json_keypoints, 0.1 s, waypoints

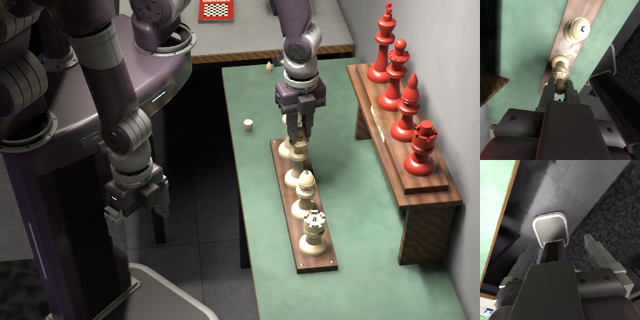R 315 -151 202, 0 0 -100, 0 -100 0, 94. L 353 278 163, 1 0 -100, -55 -83 0, 22. Base. Camera 1049 -726 1163, -49 57 -66, 77 64 -2
{"right": {"points": [315.4, -151.4, 321.9, 315.2, -94.5, 201.8, 315.2, -208.5, 201.9]}, "left": {"points": [351.7, 278.4, 283.1, 341.1, 260.8, 163.0, 364.3, 295.9, 163.2]}, "base": [0.0, 0.0, 0.000]}

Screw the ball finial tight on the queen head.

{"right": {"points": [315.5, -151.6, 321.8, 315.4, -94.6, 201.8, 315.4, -208.6, 201.8]}, "left": {"points": [351.8, 277.0, 282.3, 344.6, 271.6, 162.2, 360.7, 283.6, 162.4]}, "base": [0.5, -0.2, -0.001]}
